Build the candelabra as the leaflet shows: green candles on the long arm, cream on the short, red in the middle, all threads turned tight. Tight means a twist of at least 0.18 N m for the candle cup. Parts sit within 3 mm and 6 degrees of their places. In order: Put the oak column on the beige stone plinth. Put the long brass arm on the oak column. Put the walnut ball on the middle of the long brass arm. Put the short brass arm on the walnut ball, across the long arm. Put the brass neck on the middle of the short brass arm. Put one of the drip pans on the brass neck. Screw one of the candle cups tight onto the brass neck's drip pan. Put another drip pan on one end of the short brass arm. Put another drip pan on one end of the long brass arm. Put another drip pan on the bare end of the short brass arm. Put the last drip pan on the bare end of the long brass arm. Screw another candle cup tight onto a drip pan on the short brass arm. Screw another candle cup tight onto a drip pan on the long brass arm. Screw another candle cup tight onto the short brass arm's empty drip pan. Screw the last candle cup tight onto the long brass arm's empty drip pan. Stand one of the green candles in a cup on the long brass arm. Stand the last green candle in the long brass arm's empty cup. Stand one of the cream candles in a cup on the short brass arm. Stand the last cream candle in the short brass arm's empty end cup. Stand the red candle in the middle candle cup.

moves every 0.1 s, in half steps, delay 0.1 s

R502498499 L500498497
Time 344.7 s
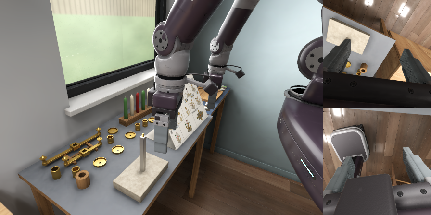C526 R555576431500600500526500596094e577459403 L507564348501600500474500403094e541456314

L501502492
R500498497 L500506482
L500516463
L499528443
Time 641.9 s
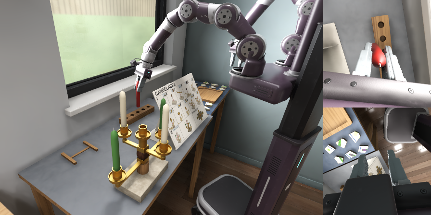C526 R617562545500600500571500430040e651451517 L471591493473594481441499581023e531489482

L524458390498496500500
L524456390498494500500
L522456390498494498500
L522456390498494498500
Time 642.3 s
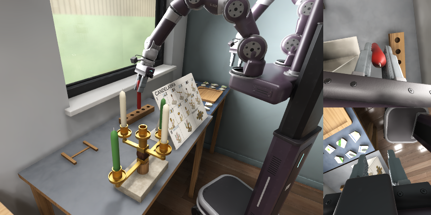C526 R617562545500600500571500430040e651451518 L475582471473594480439499579023e534477469

L522458390
L524458390498494500500
L524456390500494500500
L524456390500494500500
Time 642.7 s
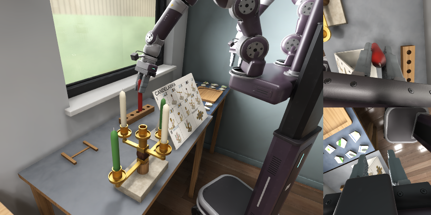C526 R617562545500600500571500430040e651451518 L479574448474594480436499577023e539468456

L522456390498496500500
L524456390498496498500
L524456390498494498500
L524456390498494500500
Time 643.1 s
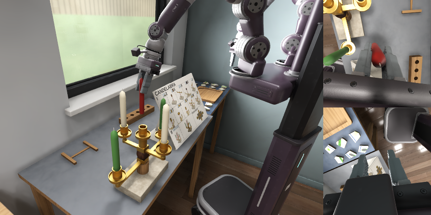C526 R617562545500600500571500430040e651451518 L483565426475595479434499575023e545460444

L522456390498494500500
L524456390498494500500
L523458394
L521472404498496500500
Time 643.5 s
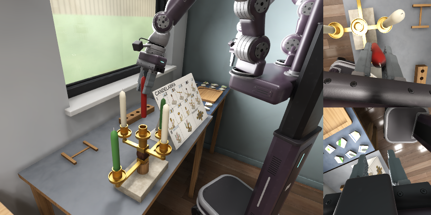C526 R617562545500600500571500430040e651451518 L487556403475594478431499572023e550456434

L516486422
L510494453
L505496483500498500500
hold
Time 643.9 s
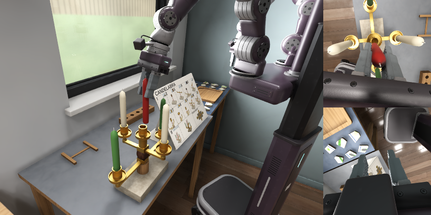C526 R617562545500600500571500430040e651451518 L489554390476594478430499571023e552456428

hold
L495504495
L488510488498500502500
L490516488
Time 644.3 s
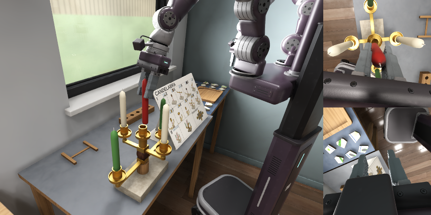C526 R617562545500600500571500430040e651451518 L489554389476594477429499571023e552457427

L497520495500500502500
L502522500
L504526503
L504522503
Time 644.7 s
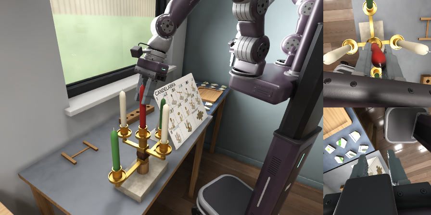C526 R617562545500600500571500430040e651451518 L487559388475594477429499571023e549459426

L502516500
L502506500
hold
hold
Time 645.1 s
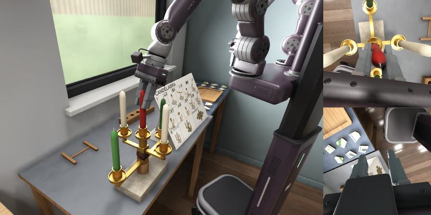C526 R617562545500600500571500430040e651451518 L487562388475594477429499571023e548461425

L502500502500500500510
L502500502500500498508
hold
hold
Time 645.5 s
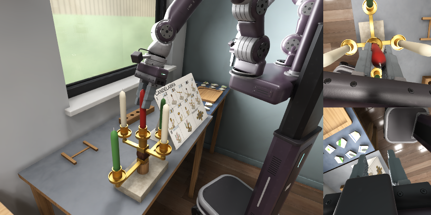C526 R617562545500600500571500430040e651451518 L487562388475594477429499571023e547461425

hold
hold
L502488500
L502472500
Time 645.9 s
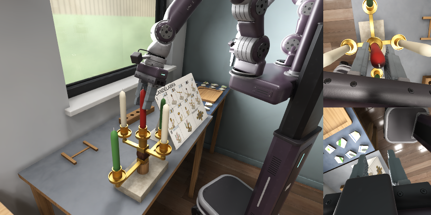C526 R617562545500600500571500430040e651451518 L487562388476594477429499571031e547461425

L504446501
L504420501502498500500
L503424515505496497539
L503452541509494494500
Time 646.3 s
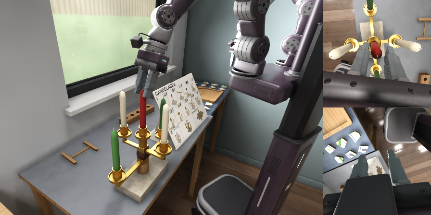C526 R617562545500600500571500430040e651451518 L488550388476594477429498570031e552457427

L502488569512492490500
L502518590514492488500
L503534600515492486500
L504538602515492486500
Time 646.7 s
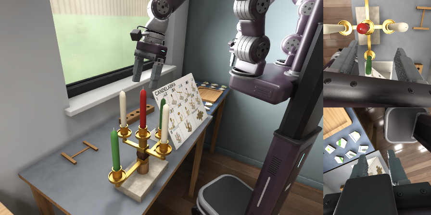C526 R617562545500600500571500430040e651451518 L488549403484597484425498566070e552454432

L506538603514492488500
L506536603516490489500
L505536600514490488500
L505534596514492488500
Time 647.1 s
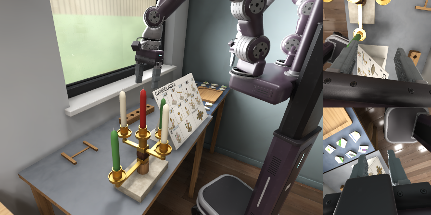C526 R617562545500600500571500430040e651451518 L488557424493600493421499561070e547457438

L504528580512494490500
L504518556509496494500
L505510529505498497500
L504504511
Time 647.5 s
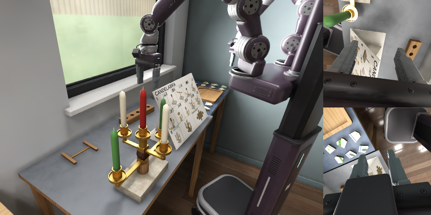C526 R617562545500600500571500430040e651451518 L489562438500600499418500558070e542460443

L504500503
hold
hold
hold
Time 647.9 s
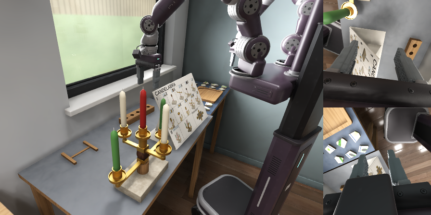C526 R617562545500600500571500430040e651451518 L489563439500600500418500557070e542460444

hold
hold
hold
hold
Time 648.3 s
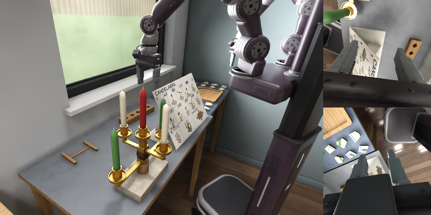C526 R617562545500600500571500430040e651451518 L489563439500600500418500557070e542460444

hold
hold
hold
hold
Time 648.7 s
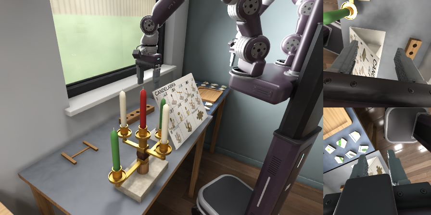C526 R617562545500600500571500430040e651451518 L489563439500600500418500557070e542460444

done
